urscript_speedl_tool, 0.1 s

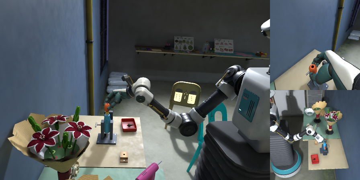R -112 478 873, -59 74 -33, -48 0 88, 24, tips 16 27 124, 24 66 125, 7 65 125, -10 43 56, -22 42 51. Base. Camera 697, 3 39 92, 100 -7 0

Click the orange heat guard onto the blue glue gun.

speedl(in_tool([0.000, 0.000, 0.000, -0.06, -0.02, -0.05]), a=5)
rq_move(231)
set_thumb([0.000, 0.000, 0.000])
set_index([0.000, 0.000, 0.000])
set_middle([0.000, 0.000, 0.000])
set_ring([0.000, 0.000, 0.000])
set_little([0.000, 0.000, 0.000])
set_base([0.000, 0.000, 0.00])
